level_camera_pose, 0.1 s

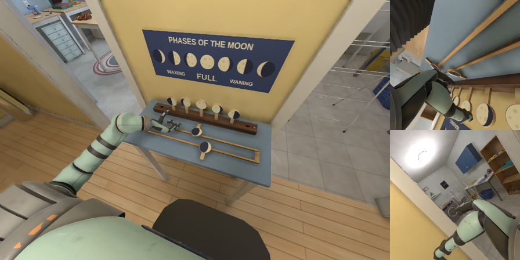R 353 31 241, -29 5 96, 96 3 29, 81, tips 13 -10 103, 18 89 104, 3 90 105. L -119 449 396, 56 12 82, -61 -61 51, 45, tips 12 0 105, 13 -78 105, 6 -37 62. Base. Head 20 46. Camera 1348, -4 81 59, 100 5 0
R588508310471505596596503529081t500500500i500500500m500500500 L470612349556512582439439551045t500500500i500500500m500500500 B500500500 E500500

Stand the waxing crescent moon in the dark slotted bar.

L478613342551536578441448562045t499501500
